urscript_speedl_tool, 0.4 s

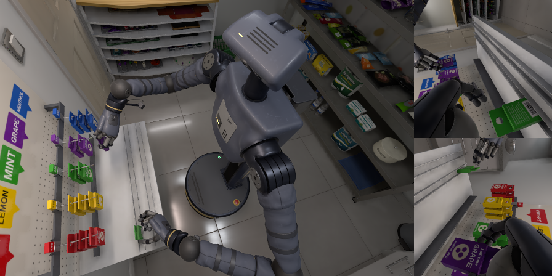R -362 708 356, -68 70 -20, 30 2 -95, 47, tips 16 13 125, 24 75 125, 6 75 126, -10 43 56, -22 41 51. L -169 829 29, -82 53 -23, 27 0 -96, 62, tips 15 -8 124, 24 -85 125, 6 -85 126, -10 -41 66, -22 -39 60. Base. Camera 948, 8 88 47, 100 -9 0

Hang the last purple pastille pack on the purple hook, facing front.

speedl(in_tool([-0.022, 0.000, 0.030, -0.02, 0.00, -0.01]), a=5) # right
rq_move(168) # right
set_thumb([0.000, 0.000, 0.000]) # right
set_index([0.000, 0.000, 0.000]) # right
set_middle([0.000, 0.000, 0.000]) # right
set_ring([0.000, 0.000, 0.000]) # right
set_little([0.000, 0.000, 0.000]) # right
speedl(in_tool([0.037, 0.000, 0.040, 0.02, 0.00, 0.01]), a=5) # left
rq_move(88) # left
set_thumb([0.000, 0.000, 0.000]) # left
set_index([0.000, 0.000, 0.000]) # left
set_middle([0.000, 0.000, 0.000]) # left
set_ring([0.000, 0.000, 0.000]) # left
set_little([0.000, 0.000, 0.000]) # left
set_base([0.000, 0.000, 0.000])
